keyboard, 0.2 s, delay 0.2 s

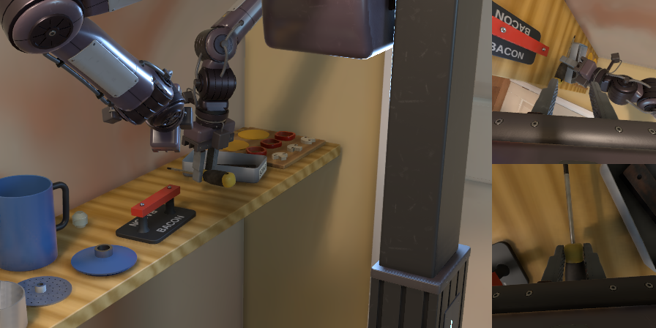R -87 603 1637, -14 99 10, 66 2 75, 26. L -132 442 1421, 2 52 85, 0 -85 52, 44. Base. Camera 1500, 0 33 94, 100 -1 0

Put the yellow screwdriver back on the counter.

R> f2 i1 q1 x26
